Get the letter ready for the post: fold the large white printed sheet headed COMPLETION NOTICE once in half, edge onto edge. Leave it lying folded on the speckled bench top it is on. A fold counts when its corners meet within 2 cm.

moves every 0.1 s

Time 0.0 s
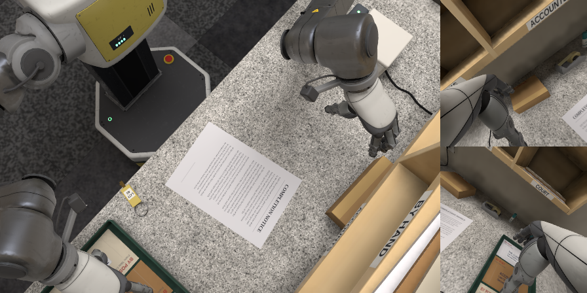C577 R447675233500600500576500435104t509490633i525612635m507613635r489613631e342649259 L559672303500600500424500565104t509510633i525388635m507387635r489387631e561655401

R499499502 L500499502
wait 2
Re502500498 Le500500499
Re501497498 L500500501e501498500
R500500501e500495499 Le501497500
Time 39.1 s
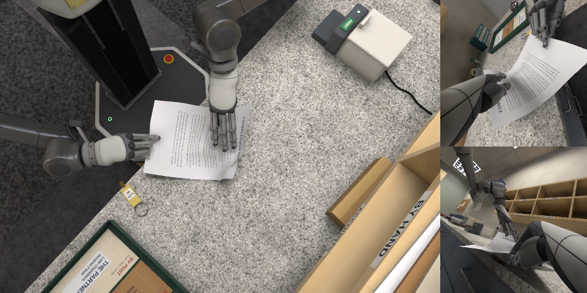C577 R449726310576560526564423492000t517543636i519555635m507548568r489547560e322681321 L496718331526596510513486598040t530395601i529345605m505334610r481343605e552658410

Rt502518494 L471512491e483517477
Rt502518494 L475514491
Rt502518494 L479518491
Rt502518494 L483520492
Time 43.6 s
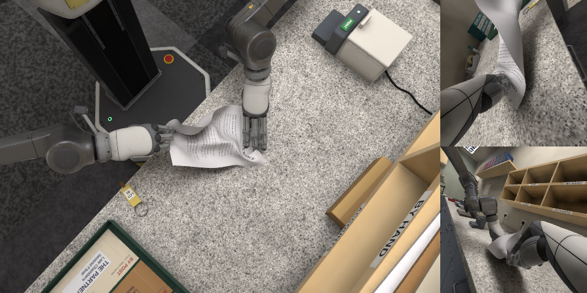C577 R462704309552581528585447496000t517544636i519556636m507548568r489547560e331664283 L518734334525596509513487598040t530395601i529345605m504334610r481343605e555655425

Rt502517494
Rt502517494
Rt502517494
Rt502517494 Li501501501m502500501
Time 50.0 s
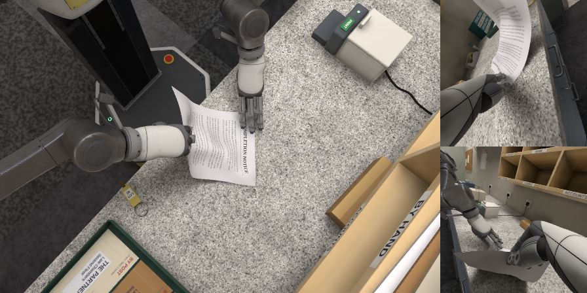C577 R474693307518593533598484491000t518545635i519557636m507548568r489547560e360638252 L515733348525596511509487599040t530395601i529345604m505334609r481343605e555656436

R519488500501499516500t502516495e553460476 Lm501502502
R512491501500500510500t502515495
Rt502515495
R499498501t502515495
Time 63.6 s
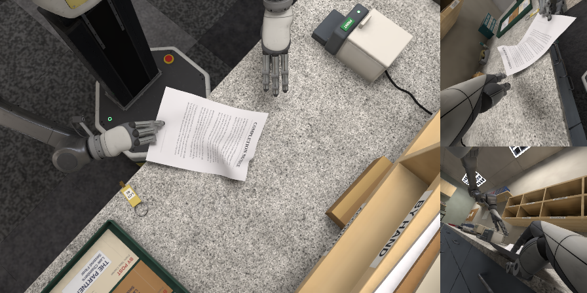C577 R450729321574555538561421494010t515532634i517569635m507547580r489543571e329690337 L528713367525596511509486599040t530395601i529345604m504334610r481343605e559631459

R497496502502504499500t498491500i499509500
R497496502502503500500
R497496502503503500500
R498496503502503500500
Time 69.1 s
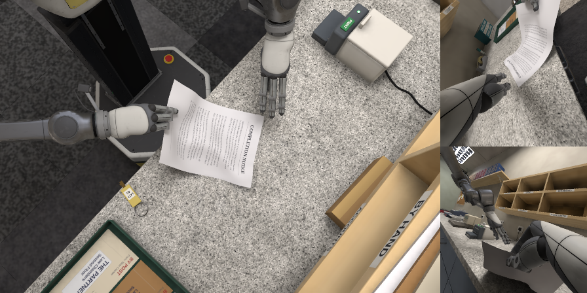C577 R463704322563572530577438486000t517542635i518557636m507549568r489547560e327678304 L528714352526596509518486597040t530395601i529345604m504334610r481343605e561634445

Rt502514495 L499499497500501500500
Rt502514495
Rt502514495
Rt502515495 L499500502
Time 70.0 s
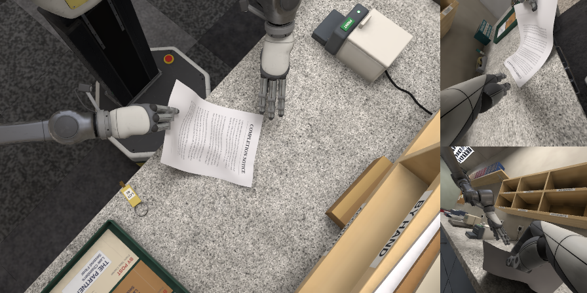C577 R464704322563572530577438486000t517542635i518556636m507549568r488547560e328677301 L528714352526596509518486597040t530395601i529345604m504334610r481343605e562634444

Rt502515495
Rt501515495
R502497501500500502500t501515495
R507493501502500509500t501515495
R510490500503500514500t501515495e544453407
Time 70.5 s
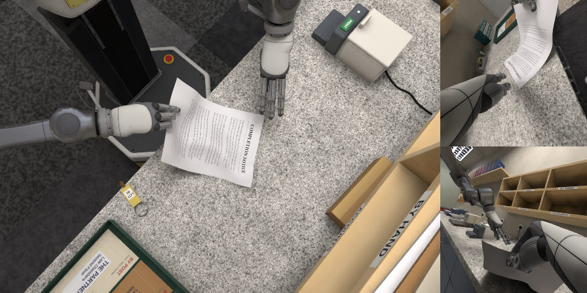C577 R465702323559574531580442485000t517542635i518557636m507549568r488547560e332673289 L528714352526596509518486597040t530395601i529345604m504334610r481343605e562634444

R510491496503500517500t501515495
R510493496503500518500t501514495
R510495498503500518500t501514495
R510496499503500517500t501514495
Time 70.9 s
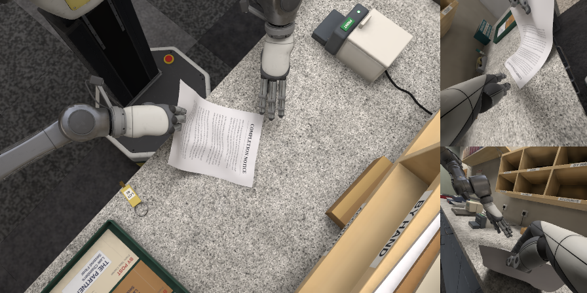C577 R469701321539585535592465482000t517542635i518557636m507549568r488547560e353655261 L528714351526596509518486597040t530395601i529345604m504334610r481343605e562634444

R511498499503500517500t501514495
R512500498502499518500t501514495
R513502498503499518500t501514495
R513504498503500517500t501514495
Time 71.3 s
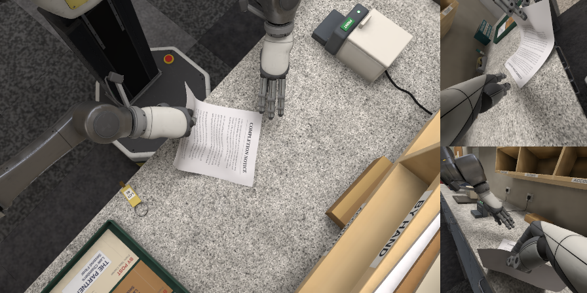C577 R473701320517591539598490482000t517542635i518557636m507549568r488547560e372644250 L528714352526596509518486597040t530395601i529345604m504334610r481343605e562634444

R513505499503500517500t501514495
R512506499503500517500t501514496e547473487
R511509499503500517500t501514496
R510512498502500517500t501514495
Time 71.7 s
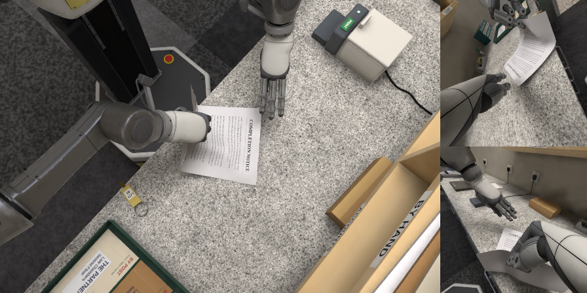C577 R478705320494590543597515482000t517543635i518557636m507549568r488547560e391634245 L528714352526596509518486597040t530395601i529345604m504334610r481343605e562634444

R509515499503500517500t501514495
R507514499502500515500t501514495
R503507499501500508500t501514496
Rt501514496
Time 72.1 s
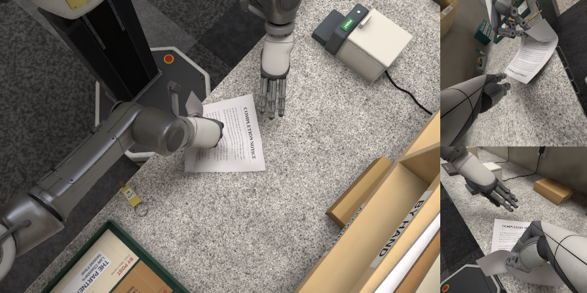C577 R480710319477586546592534483000t517543635i518557636m507549568r488547560e404629245 L528714352526596509518486597040t530395601i529345604m504334610r481343605e562634444

R498499501t501513496
Rt502513495
Rt502513495
Rt502513495
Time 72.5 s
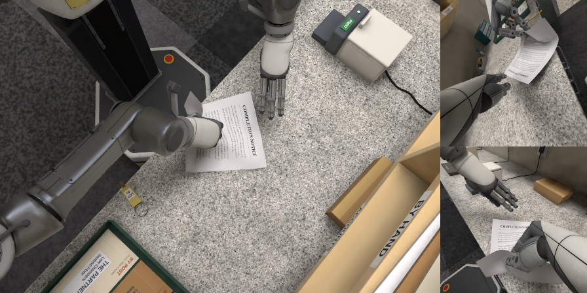C577 R480710319477586546592534483000t517543635i518558636m507549568r488547560e404629245 L528714352526596509518486597040t530395601i529345604m504334610r481343605e562634444

R499499501t502514496i503485495
Rt502514496
Rt501514496
R499499501t501514495
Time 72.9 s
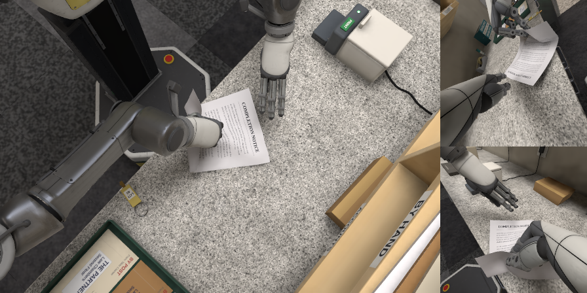C577 R480710319477586546592534483000t517543635i519557636m507549568r488547560e404629245 L528714352526596509518486597040t530395601i529345604m504334610r481343605e562634444

Rt501514495
Rt502514495
Rt502514495
Rt502514495
R499499501499503501500t502514495
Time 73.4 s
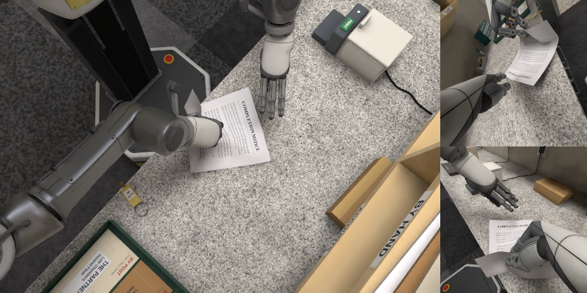C577 R480710319477586546592534482000t517543635i519557636m507549568r488547560e404629245 L528714352526596509518486597040t530395601i529345604m504334610r481343605e562634444

R499499501497507502500t502514495
R499499501496509502500t502514495
R499499500496510503500t502514495
R499499500496511503500t502514495
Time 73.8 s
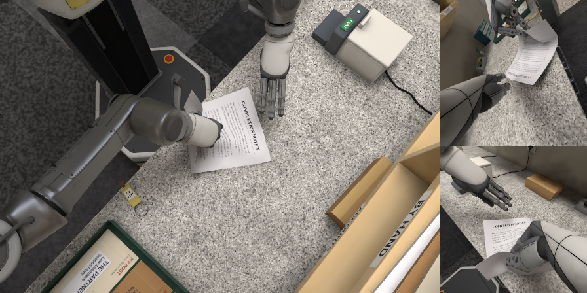C577 R480710319480587544588536468000t517543635i519557636m507549568r488547560e405631245 L528714352526596509518486597040t530395601i529345604m504334610r481343605e562634444

R500498501496511503500t502514495
R500498501496510502500t502515495
R500498501496510502500t502515495
R499499501496511503500t502515495
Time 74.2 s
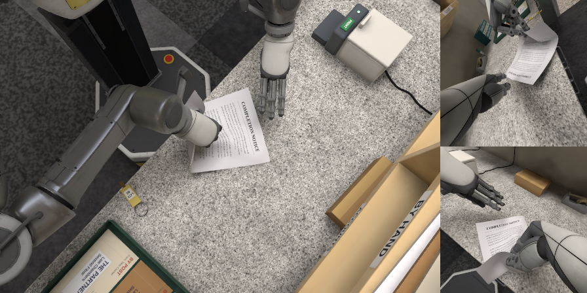C577 R480709319484589542580537453000t517543635i519556636m507549568r488547560e407634246 L528714352526596509518486597040t530395601i529345604m504334610r481343605e562634444

R499499501496511503500t502515495e513502503
R499499501497507502500t502515495
R499499500498503501500t502515495
Rt502515495
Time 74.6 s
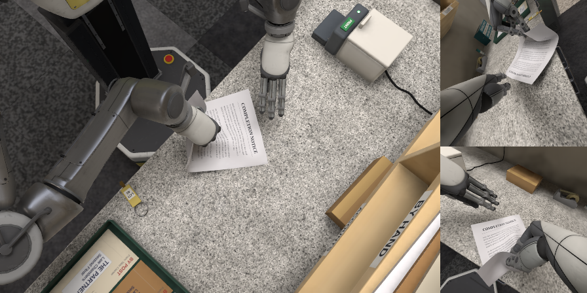C577 R480709319485590541575537445000t517543635i519556636m507549568r488547560e411635247 L528714352526596509518486597040t530395601i529345604m504334610r481343605e562634444

Rt502515495
Rt502515495
Rt502515495 L488501501500496500500
Rt502515495 L470505501500489500500
Rt502515495 L459508501500485500500e490541478
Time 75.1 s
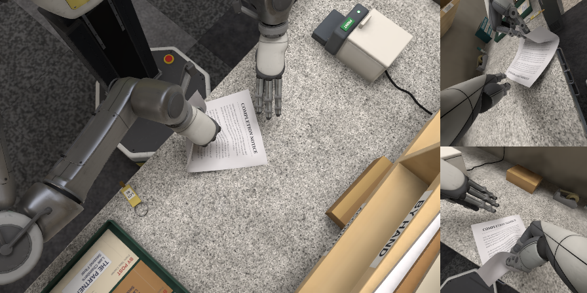C577 R480709319485590540575537445000t517543635i519556636m507549568r488547560e411635247 L523715352525596511511486598040t530395601i529345604m504334610r481343605e560639442

Rt502515495 L458509500500483499500e488544474
Rt502515495 L463510500500483499500e485542474
Rt502515495 L470512500500484500500e483539477
Rt502515495 L480512501500486500500e484531484
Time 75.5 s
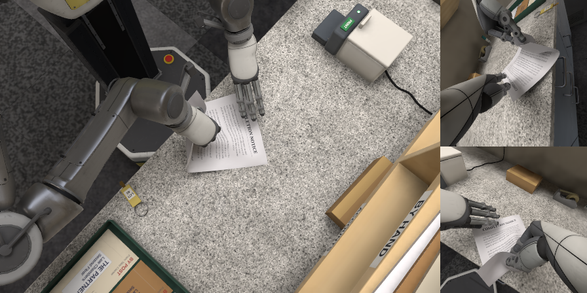C577 R480709319485590540575537445000t517543635i519556636m507549568r488547560e411635247 L508720352522596516487486598040t530395601i529345604m504334610r481343605e554657432

Rt502515495 L489512501500488499500e487523490
Rt502515495 L495512501500492499500
Rt502515495 L497514501
Rt502515495 L499515501
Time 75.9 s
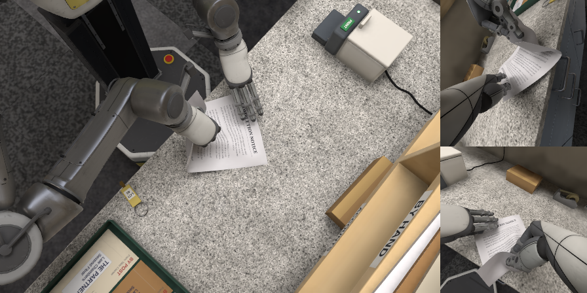C577 R480709319485590540575537445000t517543635i519556636m507549568r488547560e411635247 L505725352520596519474486596040t530395601i529345604m504334610r481343605e550665430

Rt502515495 L499516500
Rt502515495 L499517500
Rt502515495 L500517501
Rt502515495 L500512501
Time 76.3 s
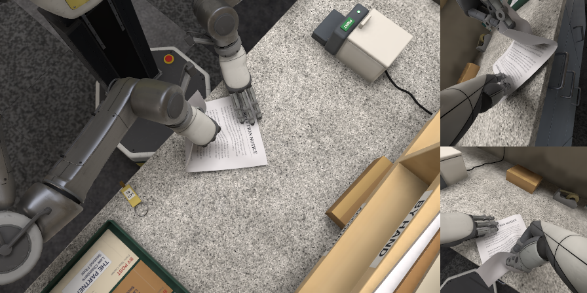C577 R480709319485590540575537445000t517543635i519556636m507549568r488547560e411635247 L505732352520596519475486596040t530395601i529345604m504334610r481343605e548668431

Rt502515495 L500505501
R501500501501499501500t502515495 L503501499500503500500
R504500500502498503500t502515495 L510500495500508500500m501502501e511484498
R506499499502498504500t502515495 L515500491501512500500i500501501
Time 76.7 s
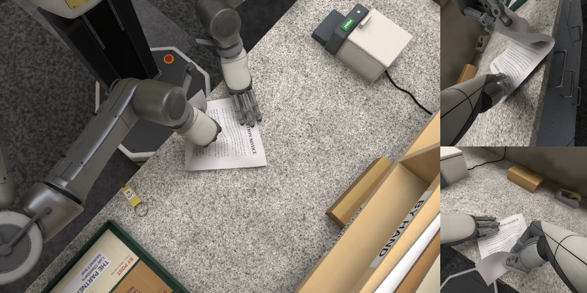C577 R481709319483589541575539446000t517543635i519556636m507549568r488547560e412634247 L506734351522596517480487597040t530395601i529344604m504334609r481343605e549666432

R506499499502497504500t502515495 L517500490501513501500m501502501
R505499499502497504500t502515495 L516500490501512501500m501501502
R505499500503497504500t502514495 L515500490501512500500
R505499500503497505500t502514495 L515500489501512500500
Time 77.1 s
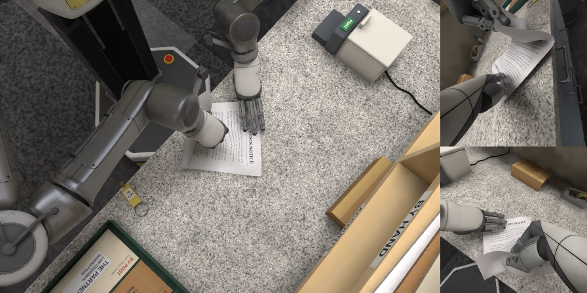C577 R483709319476587544574546451000t517543635i519556636m507549568r488547560e416631247 L513734346524596513498487599040t530395601i529345604m505334609r481343605e554658431

R505499499502497505500t502515495i501486495 L514500489501511501500i500501501
R505500499502497504500t502515495 L515500488501511500500
R506499499502497504500t502515495 L515500489501511500500
R504499499502498503500t502515495 L511500491501508500500m501502503e507485491
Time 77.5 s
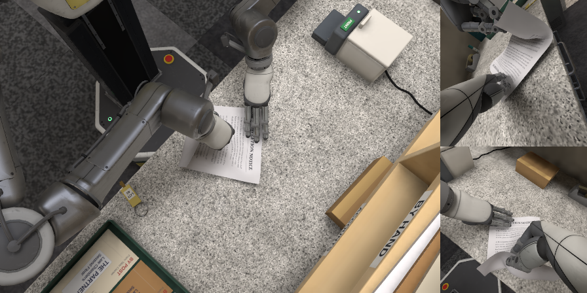C577 R486709318468583545573552456000t517543635i519556636m507549568r488547560e420627248 L520734341526596509515487598040t530395601i529345604m505334609r481343605e557651430

Rt502515495 Lm500502503e504491493
Rt502515495
Rt502515495 L499500501m500502502
Rt502515495 Lm500503502
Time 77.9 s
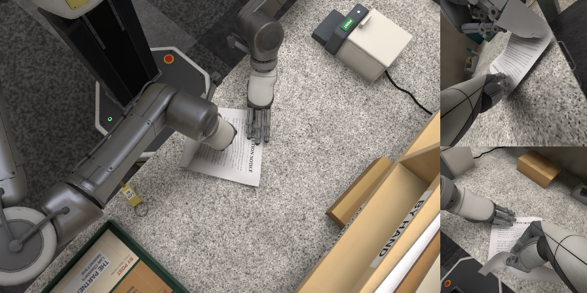C577 R486709318467582546573554457000t517543635i519556636m507549568r488547560e421627248 L521734340526596508518487597040t530395601i529345605m505333610r481343605e558649429

Rt502515495 Lm500502502
Rt502515495 Lm500503503
Rt502515495
Rt502515495
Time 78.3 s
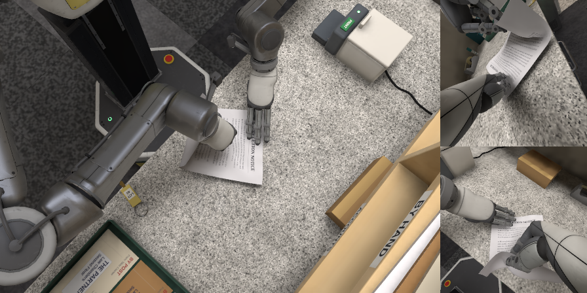C577 R486709318467582546573553457000t517543635i519556636m507549568r488547560e420627248 L521734340526596508518487597040t530395601i529345605m505334609r481343605e558649429

Rt502515495 Lm500503503
R503500500501500504500t502515495 Li500500499
R509502499502499510500t502515495
R515503498503498514500t502515495 Lm500503503
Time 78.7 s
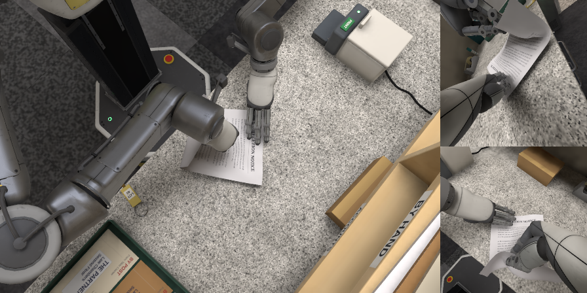C577 R487709318461579547569559458000t517543635i519556636m507549568r488547560e425625249 L521734340526596508518487597039t530395601i529346604m504334610r481343605e558649429

R517503497504498516500t502515496 Li500499500
R516503498504499516500t501514496 Li500500501
R515503498504499515500t501514495
R514503497504499513500t501514495 Lm500503504
